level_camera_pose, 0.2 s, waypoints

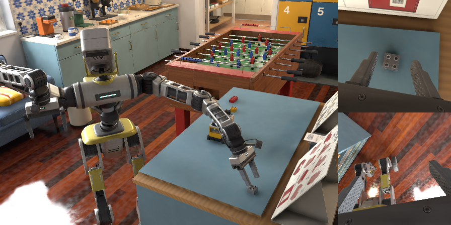R -486 601 1087, 0 100 0, -94 0 -34, 110. L 284 846 1061, 36 88 -32, -66 0 -75, 56. Base. Camera 1743, -2 45 89, 100 5 0
R378650522500600500406500466110 L571712515536588468434500425056 B500500500

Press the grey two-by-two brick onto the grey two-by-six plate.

L571718516536588469435500424056
